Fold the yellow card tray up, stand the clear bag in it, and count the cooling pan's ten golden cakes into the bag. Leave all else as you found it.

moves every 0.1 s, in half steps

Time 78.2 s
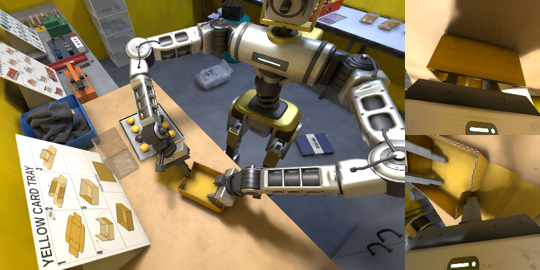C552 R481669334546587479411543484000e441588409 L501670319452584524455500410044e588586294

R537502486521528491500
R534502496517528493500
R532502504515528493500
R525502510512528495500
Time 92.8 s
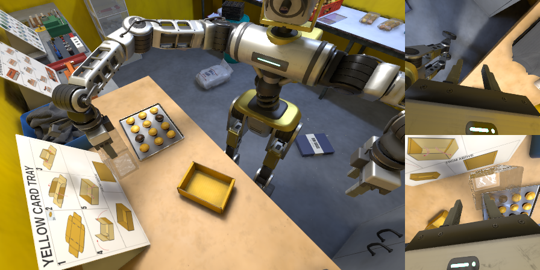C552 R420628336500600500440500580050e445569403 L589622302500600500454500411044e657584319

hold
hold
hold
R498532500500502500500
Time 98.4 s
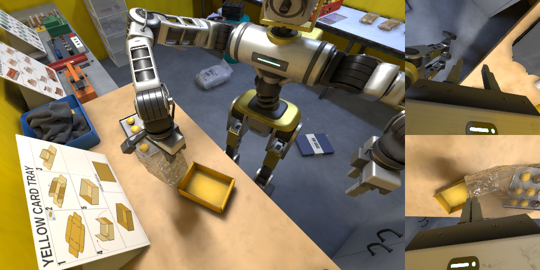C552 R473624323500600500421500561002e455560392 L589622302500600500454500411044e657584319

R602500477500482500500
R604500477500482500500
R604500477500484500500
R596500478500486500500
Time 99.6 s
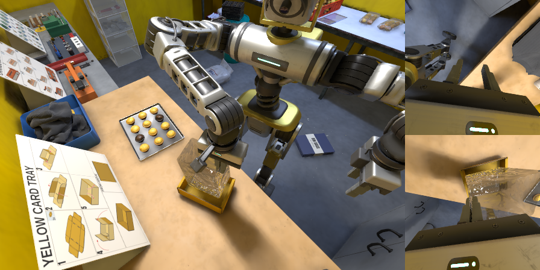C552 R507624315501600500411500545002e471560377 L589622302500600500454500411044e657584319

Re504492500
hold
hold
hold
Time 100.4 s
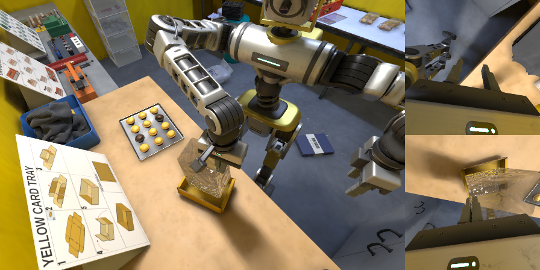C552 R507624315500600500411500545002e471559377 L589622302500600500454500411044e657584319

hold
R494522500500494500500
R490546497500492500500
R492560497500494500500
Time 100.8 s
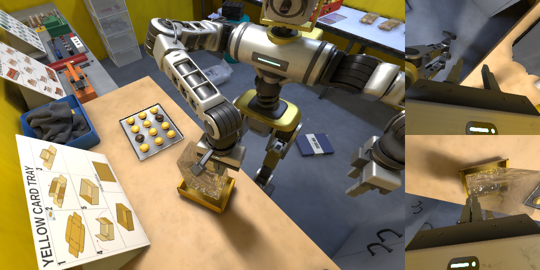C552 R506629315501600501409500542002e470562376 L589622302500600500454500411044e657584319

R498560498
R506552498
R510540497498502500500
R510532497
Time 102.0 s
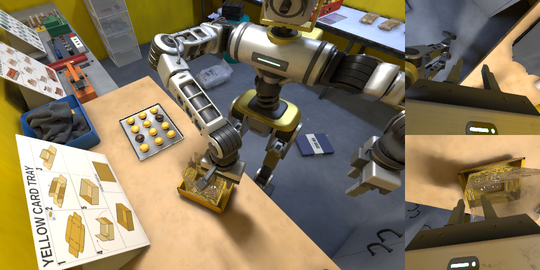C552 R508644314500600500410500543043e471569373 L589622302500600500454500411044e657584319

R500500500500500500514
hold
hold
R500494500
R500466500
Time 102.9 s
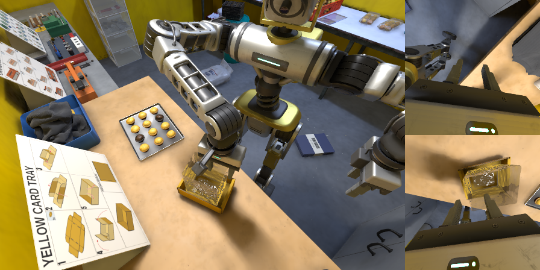C552 R506628317500600500410500543052e468561378 L589622302500600500454500411044e657584319

R447490577
R440514584502498500500
R438526582500494500500
R439538578500490500500e445508572
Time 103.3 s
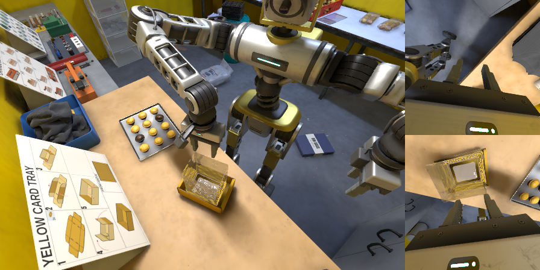C552 R494629335500600499409500541052e454559394 L589622302500600501454501411044e657584319

R439542574502490500500
R439542574502490500500
R439542576502490500500
R439542576502490500500
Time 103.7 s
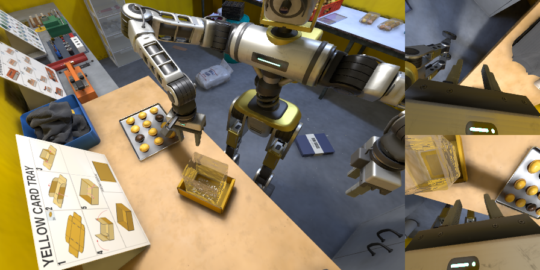C552 R481638352500600500406500533052e444563411 L589622302500600501454501411044e657584319

R439542574500490500500
R439544574500492500500e476526587
R439544574500492500500
R439542574500490502500
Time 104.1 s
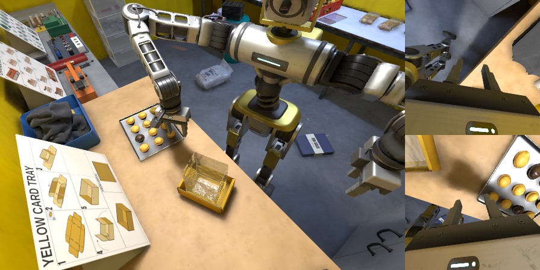C552 R467648368501600499404501527052e439570431 L589622302500600500454500411044e657584319

R443544572502490502500e494550588
R454550557502494500500
R469554540
R485534519
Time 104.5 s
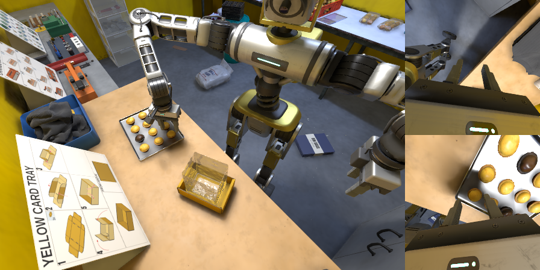C552 R457659381501600500402501522052e438579446 L589622302500600500454501411044e657584319

R496510506
R500500500
hold
R500506500
R502538502e496526496
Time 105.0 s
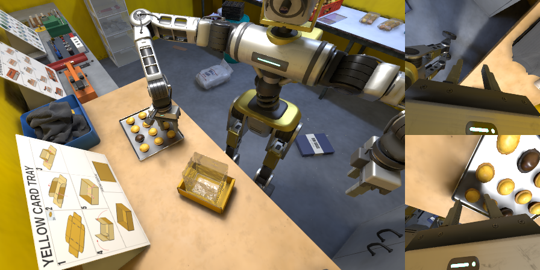C552 R457660382500600500402500522052e438579447 L589622302500600500454500411044e657584319

R504566504e495538492
R504550504e499528492
Re498508498
hold
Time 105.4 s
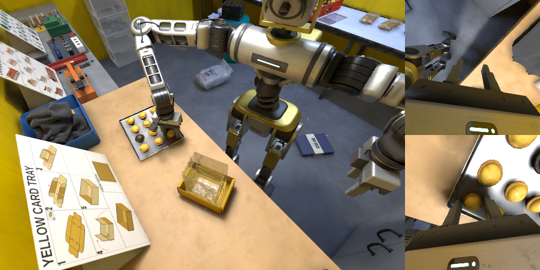C552 R458670383500600500402500522052e438585445 L589622302500600500454501411044e657585319

hold
hold
hold
R500500500500498500484
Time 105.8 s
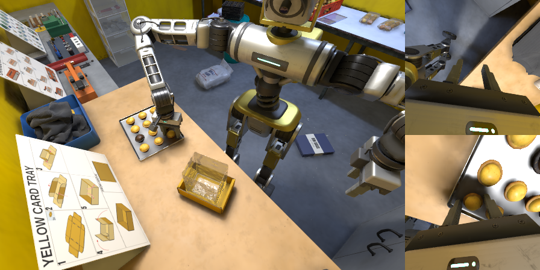C552 R458670383500600500402500522052e438585445 L589622302500600500454501411044e657584319

hold
hold
hold
R500498500
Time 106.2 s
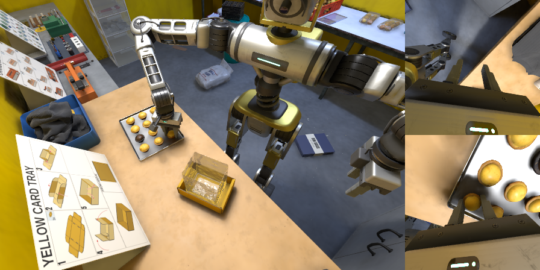C552 R457670383500600500402500521036e438585445 L589622302500600500454500411044e657584319

R500490500
R500464500
R502436498
R509416487
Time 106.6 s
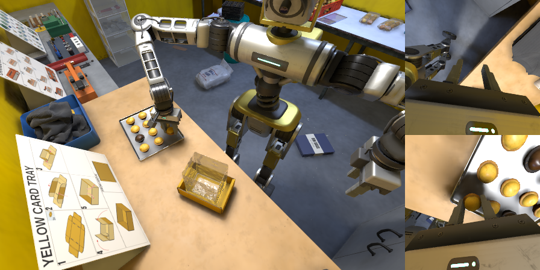C552 R458662383500600500402500521036e438583448 L589622302500600500454500411044e657584319

R514414477
R511444483
hold
R500500500
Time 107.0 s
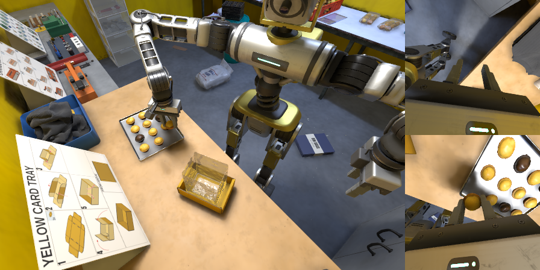C552 R460650379500600500402500521036e438579446 L589622302500600500454501411044e657584319

hold
hold
hold
R518484471500506500500e496482464
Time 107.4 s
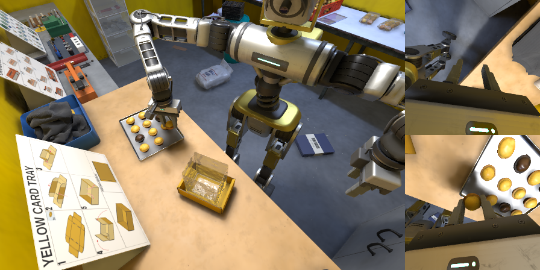C552 R460650379500600500402500522036e438579446 L589622302500600500454500411044e657584319

R536464442500510500500e497468428
R547454425500512500500
R552452419500514500500
R552450417500514500500
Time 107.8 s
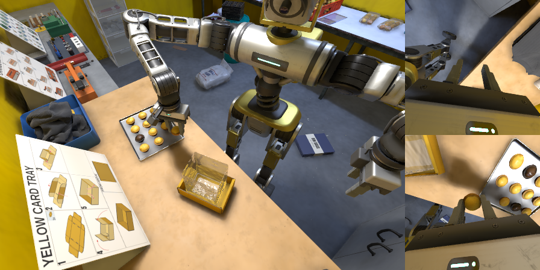C552 R470639362500600500405500531036e438572428 L589622302500600500454500411044e657584319

R552450417500514500500
R554452417498514500500
R554454417498514500500e538466412
R554460413500512500500
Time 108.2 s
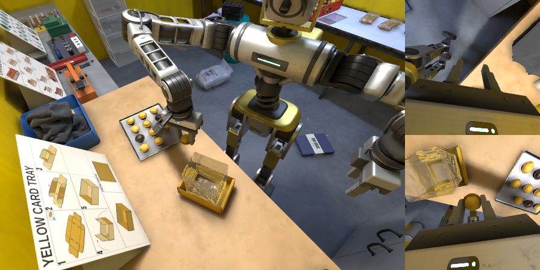C552 R482629343500600500409500541036e445565407 L589622302500600500454500411044e657584319

R554468411500510500500
R556484410
R556502412
R547534425
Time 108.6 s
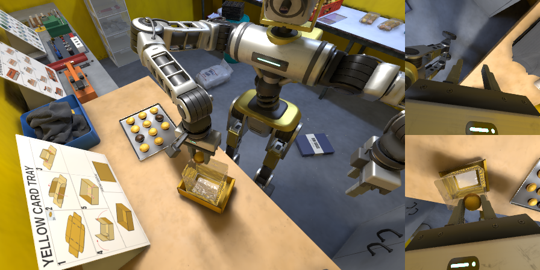C552 R494627323500600501410500544036e457564388 L589622302500600500454500411044e657584319

R534564442
R519586463
R507594478
R501592486
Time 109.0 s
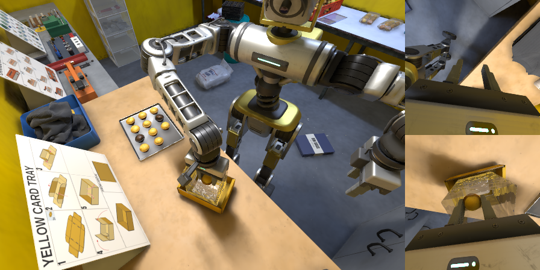C552 R498646316500600501410500544036e463574378 L589622302500600500454500411044e657584319

R501580490
R502548494
hold
hold
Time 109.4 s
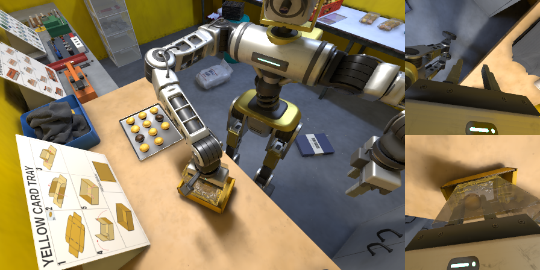C552 R498654315500600500410500544036e465580376 L589622302500600500454500411044e657584319

R498500502
R498500502500500500516
R500500500
hold
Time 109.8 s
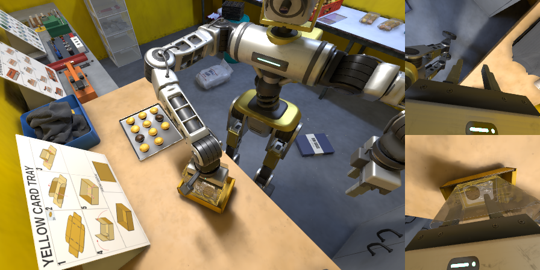C552 R498654315500600500410500544052e464580376 L589622302500600500454500411044e657584319

hold
R500494502
R498466504
R495434508
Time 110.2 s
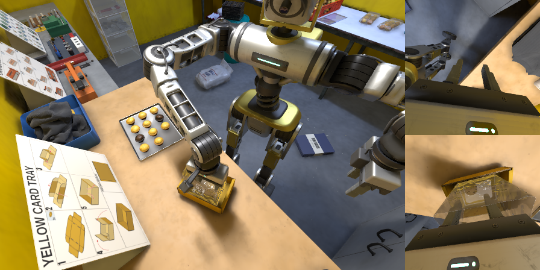C552 R497649315500600500410500544052e464578376 L589622302500600500454501411044e657584319

R495410512e491446519
R493402518e490442523
R476414530
R457434547
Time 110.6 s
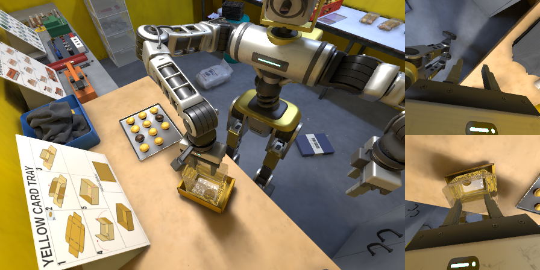C552 R494630321500600500410500544052e461567382 L590622302500600500454500411044e657584319

R440468562
R431498571
R429522573500494500500
R431534569500490500500
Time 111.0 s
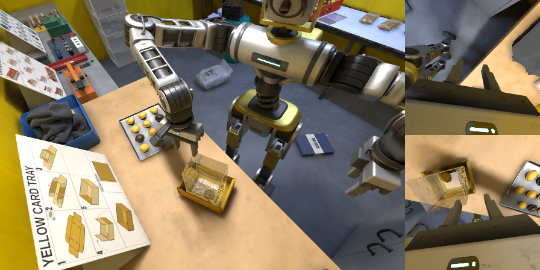C552 R479630337500600499409500542052e448566399 L589622302500600500454500411044e657584319

R433544568502488500500
R435548568502488500500e465522574
R435548568502488500500e469522576
R435546568500488500500e475524578
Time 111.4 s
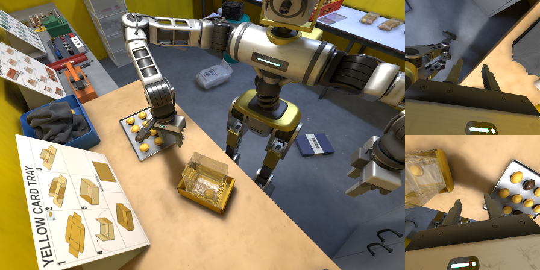C552 R465640352500600500406500533052e440571416 L589622302500600500454500411044e657584319

R435548568500488500500
R435548568500488500500
R435548568500488500500
R438548564500490500500
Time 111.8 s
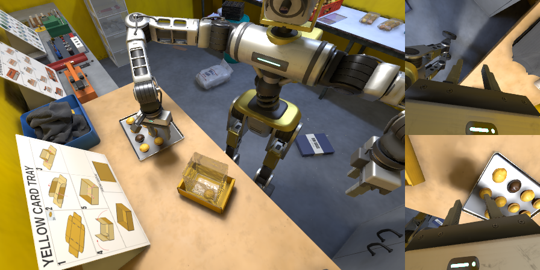C552 R451651367501600500403501524052e437577434 L589622302500600501454501411044e657584319

R450554551502492500500
R465556536
R483536517
R494510506500500502500
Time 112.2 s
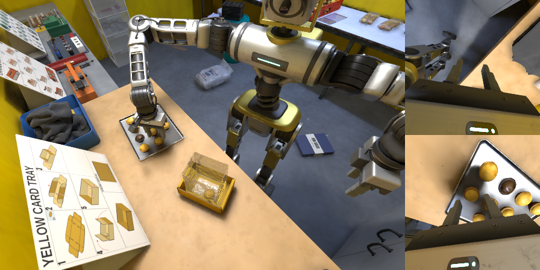C552 R444660374501600500402500522052e437582442 L589622302500600500454501411044e657584319

hold
hold
R504538500
R508570501e497516480
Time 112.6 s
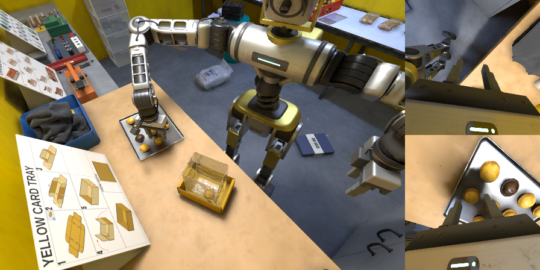C552 R445666374500600501402500522052e437583441 L589622302500600500454500411044e657584319

R506552500
hold
hold
R500500500
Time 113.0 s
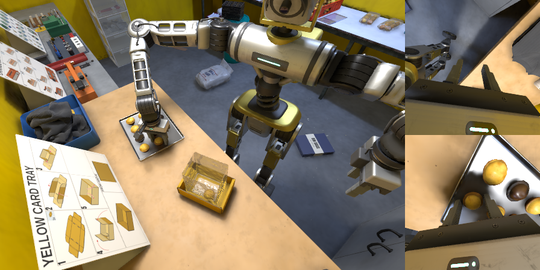C552 R445670374500600500402500522052e437585439 L589622302500600500454500411044e657584319

R500500500500500500484
R500502500
hold
hold
R500498500
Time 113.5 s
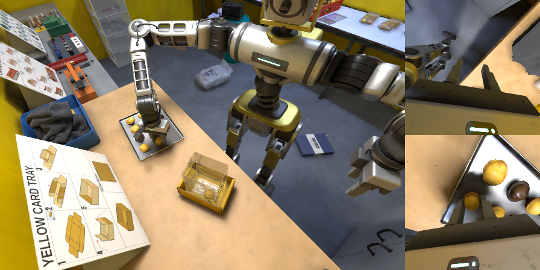C552 R445670374500600500402500522036e437585439 L589622302500600500454500411044e657584319

R500496500
R500490500
R500466500
R502438498
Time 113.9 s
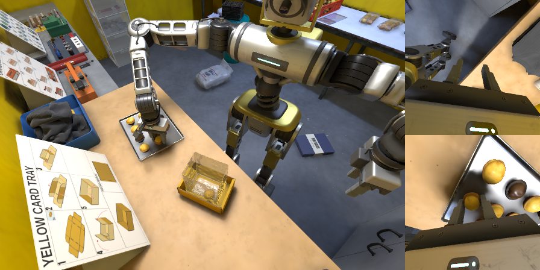C552 R445666374500600500402500522036e437584440 L589622302500600500454501411044e657584319

R511416489
R519412481
R515444485
R504482494
